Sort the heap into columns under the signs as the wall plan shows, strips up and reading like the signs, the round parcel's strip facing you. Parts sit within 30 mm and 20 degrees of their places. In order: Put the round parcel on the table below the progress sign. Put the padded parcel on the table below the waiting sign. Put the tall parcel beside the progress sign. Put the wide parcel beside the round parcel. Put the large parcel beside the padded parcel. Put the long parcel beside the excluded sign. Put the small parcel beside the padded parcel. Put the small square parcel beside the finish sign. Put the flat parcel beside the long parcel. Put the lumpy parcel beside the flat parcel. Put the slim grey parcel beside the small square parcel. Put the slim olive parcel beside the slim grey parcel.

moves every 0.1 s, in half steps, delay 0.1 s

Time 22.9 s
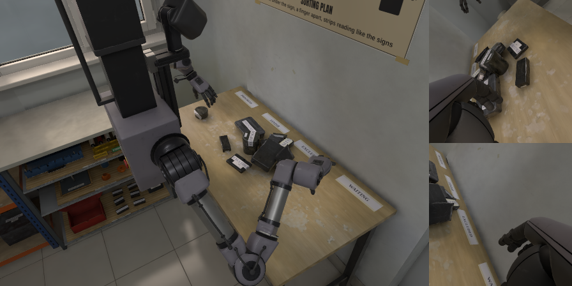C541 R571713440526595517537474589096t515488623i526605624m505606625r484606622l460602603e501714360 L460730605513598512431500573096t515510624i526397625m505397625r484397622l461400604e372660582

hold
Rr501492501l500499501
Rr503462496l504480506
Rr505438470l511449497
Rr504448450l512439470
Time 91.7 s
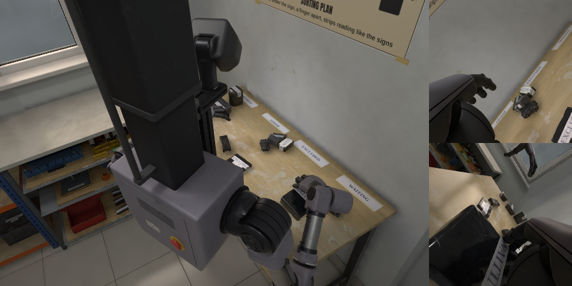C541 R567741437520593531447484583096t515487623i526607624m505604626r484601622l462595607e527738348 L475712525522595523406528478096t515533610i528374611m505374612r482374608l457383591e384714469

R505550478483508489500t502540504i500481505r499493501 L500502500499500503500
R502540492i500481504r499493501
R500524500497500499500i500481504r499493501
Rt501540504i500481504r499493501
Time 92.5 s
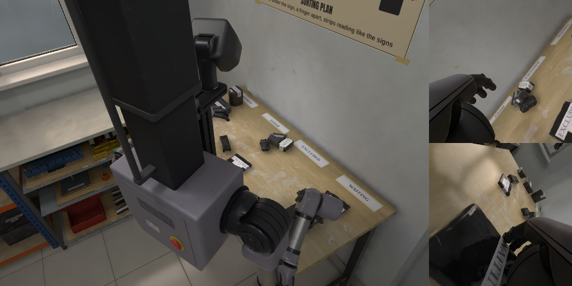C541 R568751432528594521451496587096t516487623i526606624m505604626r484601622l462595607e519739350 L475713525521595523406526477096t515533610i528374611m505374612r482374608l457383591e385714469

Ri500482504r499493501
R501496502i500482504r498494501
Rt500540504i500483504r498494501
Ri500483504r499493501
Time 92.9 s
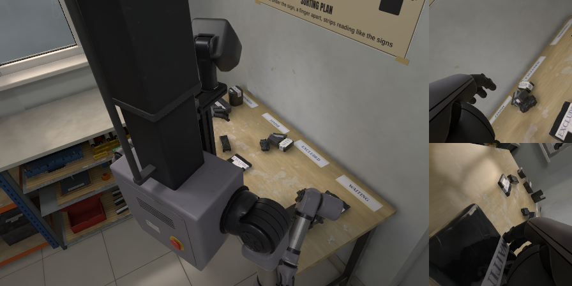C541 R568751432528594521451496587096t515487623i526606624m505604626r484601622l462595607e519739350 L475713525521595523406526477096t515533610i528374611m505374612r482374608l457383591e385714469

Ri500483504r499493501
Ri500483504r498493501
Ri500483504r498493501
R501494497i501483504r498493501
R501498497i501483504m500482500r498493501
R501514497i501483504r498493502
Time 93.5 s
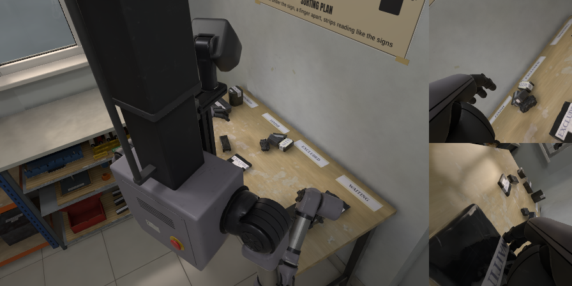C541 R568750432528594521451496587096t515487623i526606624m505604626r484601622l462595607e520739349 L475713525521595523406526477096t515533610i528374611m505374612r482374608l457383591e385714469

R501532497i501483504r498493502
R499538498i501483504r498493502
R500536500i501483504r498494501
R500528500i501483504r498494501
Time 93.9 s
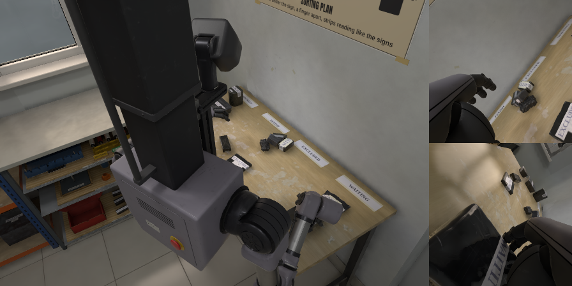C541 R568757432528594521451496587096t515487623i526606624m505604626r484601622l462595607e518739347 L475713525521595523406526477096t515533610i528374611m505374612r482374608l457383591e385714469

R500518500i501483504r498494501
R500508500i501483504r498494501
Ri501484504r498494501
R500500500498502501500t501539504i501484504r498494501
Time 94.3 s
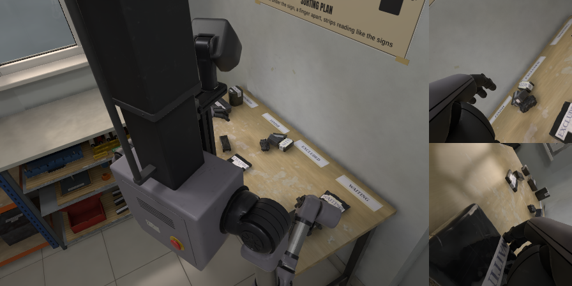C541 R568760432528594521451495587096t515487623i526606624m505604626r484601622l462595607e517739346 L475713525521595523406526477096t515533610i528374611m505374612r482374608l457383591e385714469

Ri501484504r498494501
Ri501483504r498493501
Ri501483504r498493501
Ri501484504r498493501
R500502500i501484504r498493501
Ri501484504r498493501
R500502500i501484504r498493502
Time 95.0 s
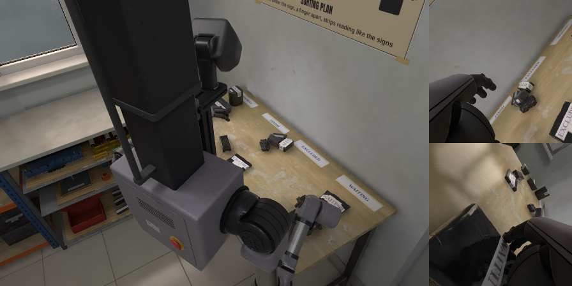C541 R568760432528594520451495587096t515487623i526606624m505604626r484601622l462595607e517739347 L475713525521595523406526477096t515533610i528374611m505374612r482374608l457383591e385714469

Ri501484504r498493502
Ri501484504r498493502
Rt501533505i501486504m500484501r498494501
Rt500513504i501494502m500493501r499498500
Rt500499500i500499500m500501500r500501500
Ri500500499l500501500
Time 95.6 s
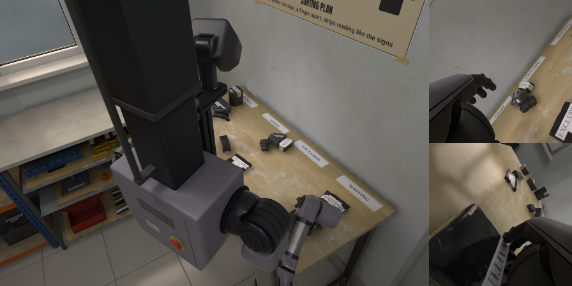C541 R568760432528594521451495587096t515485622i526607623m505605626r484602622l462595607e517739346 L475713525521595523406526477096t515533610i528374611m505374612r482374608l457383591e385714469

Rt500501500i500501499r500501500
Rt500501500m500501500r500501500l500502499
Rt500499499i500503499m500502499r500502500l499503499
Rt500494497i501506497m500508496r499508497l499507497
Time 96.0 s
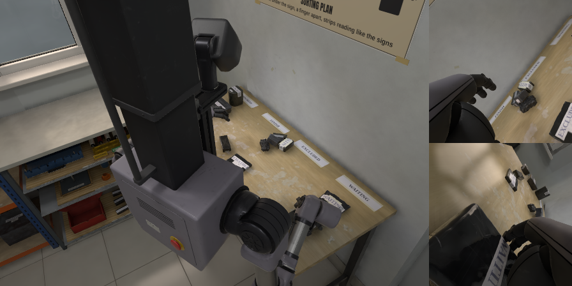C541 R568761432528594520451496587096t515484621i526609622m505606625r484604622l462595607e517739347 L475713525521595523406526477096t515533610i528374611m505374612r482374608l457383591e385714469

Rt500493496i501507496m500509495r499510495l498508496
Ri500504497m500507496r499509495l498510494
Rt500498499
Rm500501499l499504497
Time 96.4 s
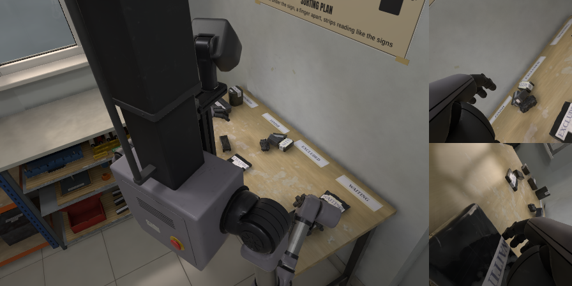C541 R568761432528594520451496587096t515478618i527615619m505615621r483615617l460605601e517739347 L475713525521595523406526477096t515533610i528374611m505374612r482374608l457383591e385714469

Rl499504497
R499490498
R495476496
R491458494l499504497
R489444491
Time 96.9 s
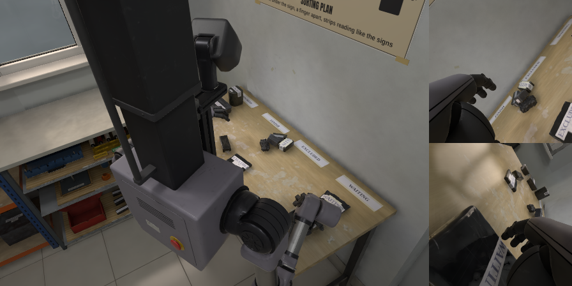C541 R567757431528594520451496587096t515478618i527615618m505616620r483615616l459607600e517739347 L475713525521595523406526477096t515533610i528374611m505374612r482374608l457383591e385714469

R491426494
R495412496l499503497
R500416500
R501426502
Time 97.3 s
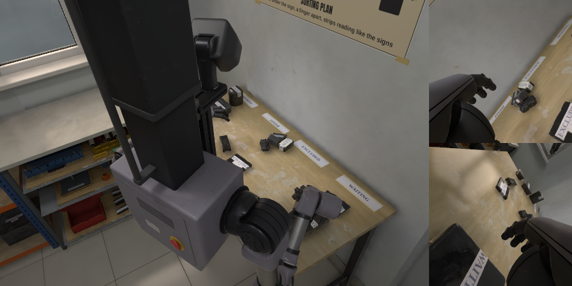C541 R565741430528594520451496587096t515478618i527615618m505616620r483615616l459609599e522739352 L475713525521595523406526477096t515533610i528374611m505374612r482374608l457383591e385714469

R503446501
R501462502
R500482500
hold
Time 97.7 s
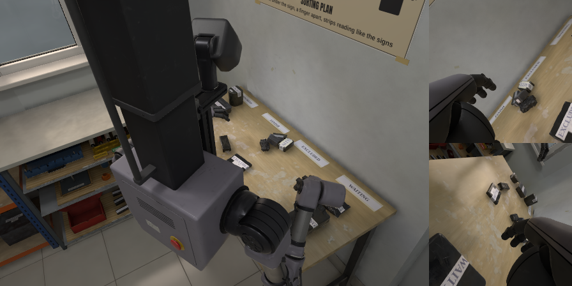C541 R566730430528594520451496587096t515478618i527615618m505616620r483615616l459609599e528738356 L475713525521595523406526477096t515533610i528374611m505374612r482374608l457383591e385714469

R500500500
hold
hold
B503506500
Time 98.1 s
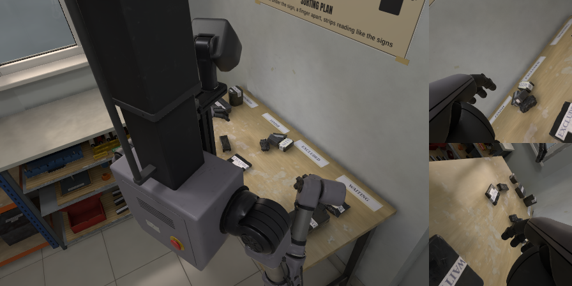C541 R566730430528594520451496587096t515478618i527615618m505616620r483615616l459609599e528738356 L475713525521595523406526477096t515533610i528374611m505374612r482374608l457383591e385714469

B508517500
B515532501
B520543501
B524551501
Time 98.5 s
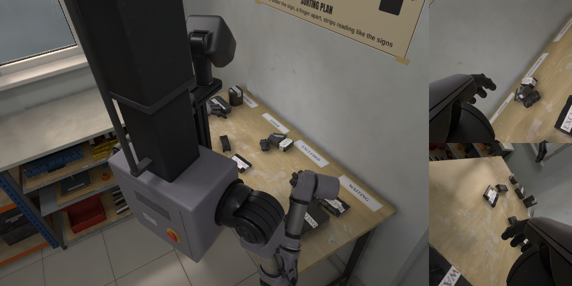C541 R560730441528594520451496587096t515478618i527615618m505616620r483615616l459609599e522738367 L469713536521595523406526477096t515533610i528374611m505374612r482374608l457383591e379714480

Rl499503497 L498498504 B525552501
B524550501
B520543500
B514531500
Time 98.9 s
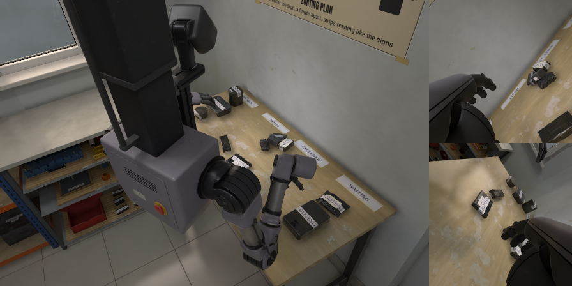C541 R549730463528594520451496587096t515478618i527615618m505616620r483615616l459609599e511738388 L457712558520595523406526477096t515533610i528374611m505374612r482374608l457383591e368714500

B507516500
hold
hold
hold
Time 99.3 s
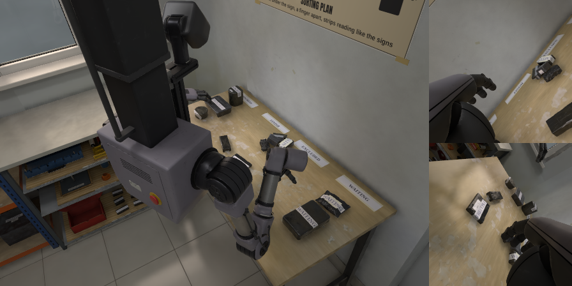C541 R547730466528594520451496587096t515478618i527615618m505616620r483615616l459609598e509738392 L455713561521595523406526477096t515533610i528374611m505374612r482374608l457383591e366714504

hold
hold
hold
hold
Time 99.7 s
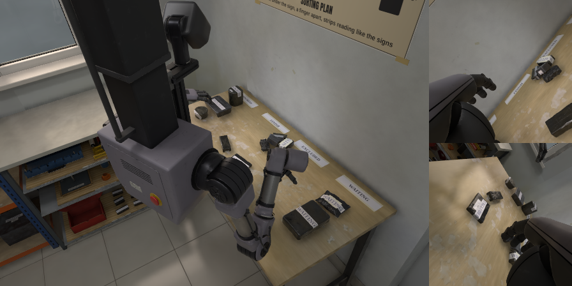C541 R547730466528594520451496587096t515478618i527615618m505616620r483615616l459609598e509738392 L455713561521595523406526477096t515533610i528374611m505374612r482374608l457383591e366714504

hold
L500502500i500502501l500499500
L507508500499500503500t500497504i499505504m500504503r500504503l501504504
L519518497t500493507i499508506m500507506r501507506l502508507
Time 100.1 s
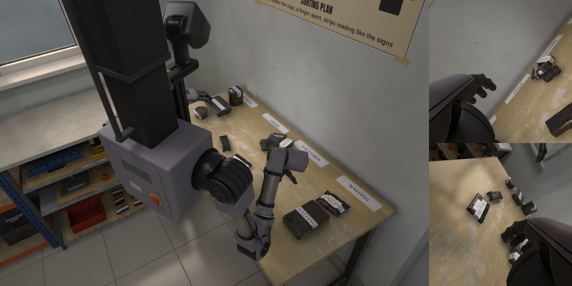C541 R547730466528594520451496587096t515478618i527615618m505616620r483615616l459609598e509738392 L456713561520595523406525477096t515532611i528376612m505375612r482374609l457383592e368716504

L539534494498502508500t500489507i499510508m500510508r501510508l502510508
L557552489499504513500t500488505i499511507m500511507r501511508l502510508
L577568485497506517500t500491504i499511507m500511507r501511507l502509506
L587580483497506521500i499511505m500511505r501511505l502509505
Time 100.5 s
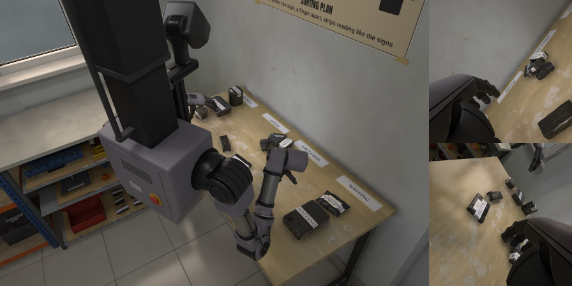C541 R547730466528594520451496587096t515478618i527615618m505616620r483615616l459609598e509738392 L466724559513597521404517479096t515519620i527389622m505388622r483387619l460396602e398730495

L591586481495506522500i499511504m500511503r501511503l502508505
L588588480495506522500t500498501i499511502m500511501r501511501
L572588486498504518500t500496502i499508501m500510501r501510501
L551582493499502513500t500493503i499508500m500510500r501510500l501503501
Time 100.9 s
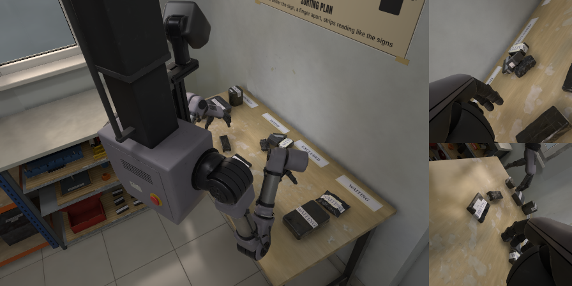C541 R547730466528594520451496587096t515478618i527615618m505616620r483615616l459610598e509738392 L484742555500599517402503483096t515515622i525403626m505401625r485402622l462404606e429732482

L523564502t500491503i499508500m500510500r501510500l501504502
L506544506t500490502i500504500m500505500r500505500l500501501
L498524504t500491501i500505500m500505500r500505500l501503501
Lt500491500l501503501
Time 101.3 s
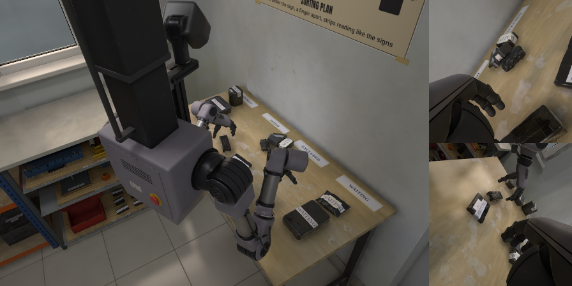C541 R547730466528594520451496587096t515478618i527615618m505616620r483615616l459610598e509738392 L486752556497599517402500483079t516504625i524410626m505410625r485411622l462408608e431732479

Lt499491500l501505502
Lt500497500i500502500m500502500
Lt500487501i499509500m500505500
Lt500499500i500501500m500500501
